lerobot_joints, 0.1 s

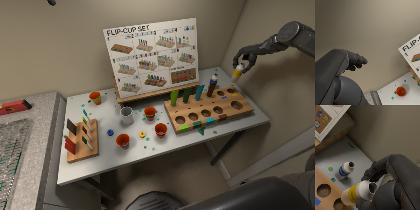R joints 99 76 -105 66 112 -51 -30, 504 -573 194, 0 0 -100, 98 22 0, 29, tips 15 23 125, 23 68 125, 6 67 126, -10 43 56, -22 42 51. L joints 107 13 -55 61 57 -104 38, 582 92 513, 0 0 -100, -100 0 0, 96, tips 15 12 123, 21 -106 124, 4 -106 125, -13 -107 122, -28 -104 102. Torso joints 349. Base. Head -17 50. Camera 70 -26 616, 61 -19 -77, -29 -96 0
{"right_j1.pos": 98.6, "right_j2.pos": 75.7, "right_j3.pos": -104.8, "right_j4.pos": 66.0, "right_j5.pos": 112.2, "right_j6.pos": -51.0, "right_j7.pos": -29.7, "right_grip.pos": 30, "right_thumb_x.pos": 14.7, "right_thumb_y.pos": 23.4, "right_thumb_z.pos": 124.6, "right_index_x.pos": 22.9, "right_index_y.pos": 67.8, "right_index_z.pos": 125.4, "right_middle_x.pos": 6.2, "right_middle_y.pos": 67.0, "right_middle_z.pos": 125.8, "right_ring_x.pos": -10.0, "right_ring_y.pos": 42.6, "right_ring_z.pos": 55.9, "right_little_x.pos": -21.9, "right_little_y.pos": 42.1, "right_little_z.pos": 50.7, "left_j1.pos": 106.6, "left_j2.pos": 12.5, "left_j3.pos": -54.9, "left_j4.pos": 61.2, "left_j5.pos": 56.6, "left_j6.pos": -104.3, "left_j7.pos": 38.0, "left_grip.pos": 100, "left_thumb_x.pos": 15.1, "left_thumb_y.pos": 12.0, "left_thumb_z.pos": 123.1, "left_index_x.pos": 21.1, "left_index_y.pos": -105.6, "left_index_z.pos": 124.2, "left_middle_x.pos": 4.0, "left_middle_y.pos": -106.2, "left_middle_z.pos": 125.3, "left_ring_x.pos": -12.5, "left_ring_y.pos": -106.9, "left_ring_z.pos": 121.5, "left_little_x.pos": -28.1, "left_little_y.pos": -104.4, "left_little_z.pos": 102.2, "t1.pos": 349.0, "forward.pos": 0.0, "left.pos": 0.0, "turn_left.pos": 0.0, "pan.pos": -17.1, "tilt.pos": 49.9}

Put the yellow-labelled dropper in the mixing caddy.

{"right_j1.pos": 90.2, "right_j2.pos": 74.3, "right_j3.pos": -103.1, "right_j4.pos": 60.5, "right_j5.pos": 120.7, "right_j6.pos": -47.7, "right_j7.pos": -41.9, "right_grip.pos": 14, "right_thumb_x.pos": 16.2, "right_thumb_y.pos": 48.3, "right_thumb_z.pos": 117.6, "right_index_x.pos": 21.4, "right_index_y.pos": 55.0, "right_index_z.pos": 121.5, "right_middle_x.pos": 5.9, "right_middle_y.pos": 55.6, "right_middle_z.pos": 121.6, "right_ring_x.pos": -10.4, "right_ring_y.pos": 42.6, "right_ring_z.pos": 55.8, "right_little_x.pos": -21.3, "right_little_y.pos": 41.5, "right_little_z.pos": 51.0, "left_j1.pos": 106.6, "left_j2.pos": 12.6, "left_j3.pos": -54.8, "left_j4.pos": 61.2, "left_j5.pos": 56.6, "left_j6.pos": -104.3, "left_j7.pos": 38.0, "left_grip.pos": 100, "left_thumb_x.pos": 15.1, "left_thumb_y.pos": 12.0, "left_thumb_z.pos": 123.1, "left_index_x.pos": 21.1, "left_index_y.pos": -105.6, "left_index_z.pos": 124.2, "left_middle_x.pos": 4.0, "left_middle_y.pos": -106.2, "left_middle_z.pos": 125.3, "left_ring_x.pos": -12.5, "left_ring_y.pos": -106.9, "left_ring_z.pos": 121.5, "left_little_x.pos": -28.1, "left_little_y.pos": -104.4, "left_little_z.pos": 102.2, "t1.pos": 349.2, "forward.pos": -0.1, "left.pos": 0.0, "turn_left.pos": 0.0, "pan.pos": -17.0, "tilt.pos": 49.9}
